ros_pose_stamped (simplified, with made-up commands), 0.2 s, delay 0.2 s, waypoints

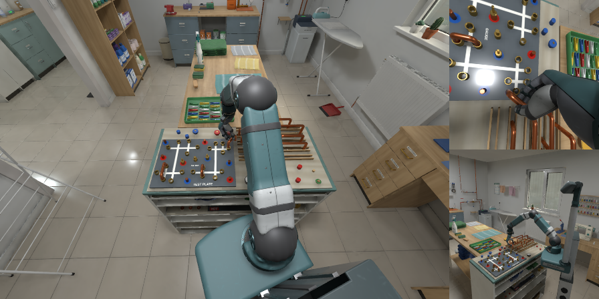R 571 -103 124, -51 -32 -80, 67 43 -60, 11, tips 15 33 124, 23 59 125, 6 59 125. Base. Head -21 51. Camera 11 146 792, 58 -22 -78, -35 -94 0
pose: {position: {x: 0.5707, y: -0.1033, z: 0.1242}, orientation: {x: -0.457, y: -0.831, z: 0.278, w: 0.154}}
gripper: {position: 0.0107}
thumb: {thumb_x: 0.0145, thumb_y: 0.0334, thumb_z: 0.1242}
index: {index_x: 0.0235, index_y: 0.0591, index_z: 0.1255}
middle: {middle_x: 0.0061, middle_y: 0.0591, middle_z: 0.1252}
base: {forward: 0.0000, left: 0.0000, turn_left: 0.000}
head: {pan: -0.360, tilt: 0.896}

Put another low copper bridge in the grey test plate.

pose: {position: {x: 0.5919, y: -0.0627, z: 0.1073}, orientation: {x: -0.223, y: -0.921, z: 0.309, w: 0.076}}
gripper: {position: 0.0000}
thumb: {thumb_x: 0.0145, thumb_y: 0.0369, thumb_z: 0.1233}
index: {index_x: 0.0236, index_y: 0.0569, index_z: 0.1245}
middle: {middle_x: 0.0061, middle_y: 0.0559, middle_z: 0.1243}
base: {forward: 0.0001, left: 0.0000, turn_left: 0.000}
